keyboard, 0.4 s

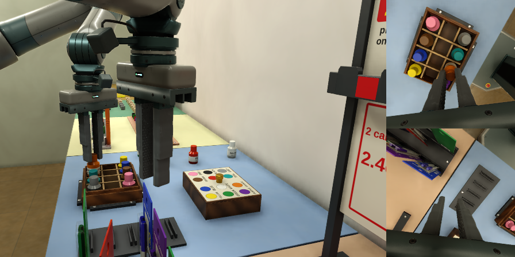R -55 185 431, 0 100 0, -69 0 72, 26. L -245 262 714, 0 100 0, -63 0 -78, 19. Base. Camera 353, 1 25 97, 100 -3 0

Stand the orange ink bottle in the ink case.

L> f19 x18
